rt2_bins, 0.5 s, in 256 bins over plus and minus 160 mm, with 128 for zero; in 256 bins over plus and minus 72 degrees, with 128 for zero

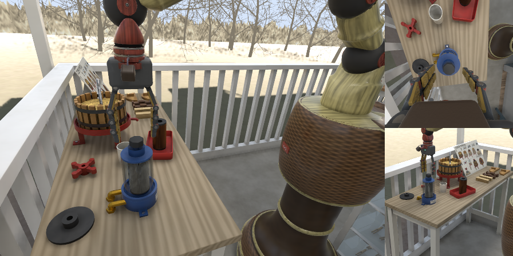R 746 273 237, -1 0 -100, -96 -27 1, 77. Camera 609 736 492, -1 -89 -45, -100 -2 6

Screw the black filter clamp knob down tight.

0 115 123 177 131 107 147 101
